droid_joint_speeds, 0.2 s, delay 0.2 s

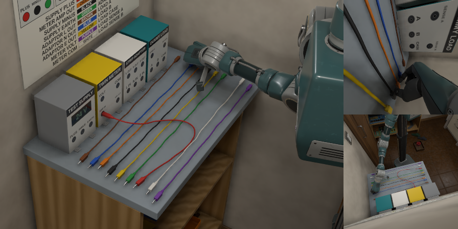R joints -4 29 29 73 -13 -38 -9, 382 -678 14, -21 -68 -70, 95 -31 2, 7, tips 15 31 124, 15 62 125, 6 44 74, -10 40 66, -21 40 59. Torso joints 860. Base. Camera 216 921 1104, 12 -76 -63, -98 -20 6

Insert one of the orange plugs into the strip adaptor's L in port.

[0.00, 0.00, 0.00, 0.00, 0.00, 0.00, 0.00, 1.00, 0.000, 0.026, 0.000, 0.006, -0.021, 0.000, 0.000, 0.000, 0.000, 0.000, 0.000, 0.000, 0.000, 0.000, 0.000, 0.000, 0.000, 0.000, 0.00]
